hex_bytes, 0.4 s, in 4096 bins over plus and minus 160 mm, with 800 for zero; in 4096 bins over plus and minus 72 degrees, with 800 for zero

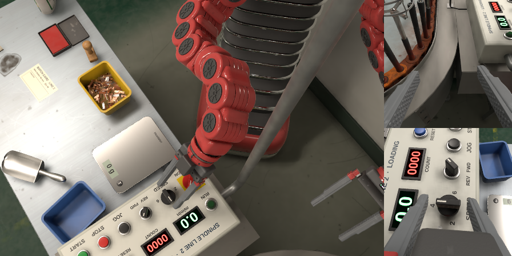R -48 892 159, -49 75 -44, -59 9 80, 54. L 301 843 95, -70 56 -46, -60 -10 80, 80. Camera 1169, 0 94 34, 100 0 0

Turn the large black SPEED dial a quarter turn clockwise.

82786352C8B28356BF51A8007FF800800800800000
